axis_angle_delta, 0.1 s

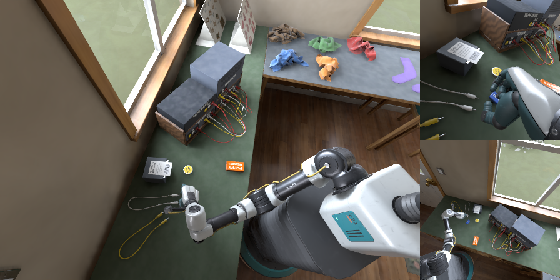R 526 -367 113, 32 -17 -93, -44 -90 1, 11, tips 17 28 106, 18 66 108, 7 43 74, -10 40 66, -21 39 59. Base. Camera 511 -140 1054, -22 -43 -88, -91 41 3

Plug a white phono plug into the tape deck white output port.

position: 0.1 0.5 -3.3; rotation: 0.27 0.43 0.86 5.4; gripper: 1.1; thumb: 0.0 0.0 0.0; index: 0.0 0.0 0.0; middle: 0.0 0.0 -0.1; little: 0.0 0.0 0.0
base: 0.0 0.0 0.0
